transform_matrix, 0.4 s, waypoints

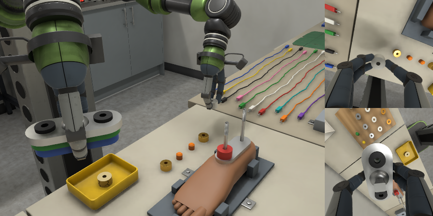R 556 -327 249, -4 2 -100, -86 51 5, 30, tips 0 -24 145, 12 23 145, -12 23 146. L 468 139 92, 0 3 -100, 24 -97 -3, 23, tips 0 20 145, 12 -19 146, -12 -20 146. Base. Camera 865 -500 464, -60 65 -47, 75 66 -4
right matrix: -0.514 -0.857 -0.042 0.556 -0.858 0.513 0.020 -0.327 0.004 0.047 -0.999 0.249; gripper: 0.030; thumb: 0.000 -0.024 0.145; index: 0.012 0.023 0.145; middle: -0.012 0.023 0.146
left matrix: 0.970 0.242 -0.004 0.468 0.242 -0.970 0.030 0.139 0.004 -0.030 -1.000 0.092; gripper: 0.023; thumb: 0.000 0.020 0.145; index: 0.012 -0.019 0.146; middle: -0.012 -0.020 0.146
base: 0.000 0.000 0.000

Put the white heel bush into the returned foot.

right matrix: -0.514 -0.857 -0.042 0.557 -0.858 0.513 0.021 -0.327 0.004 0.047 -0.999 0.250; gripper: 0.015; thumb: 0.000 -0.001 0.136; index: 0.012 0.003 0.138; middle: -0.012 0.003 0.139
left matrix: 0.970 0.242 -0.007 0.526 0.242 -0.970 0.032 0.099 0.001 -0.033 -0.999 0.179; gripper: 0.007; thumb: 0.000 0.008 0.141; index: 0.012 -0.008 0.144; middle: -0.012 -0.010 0.143
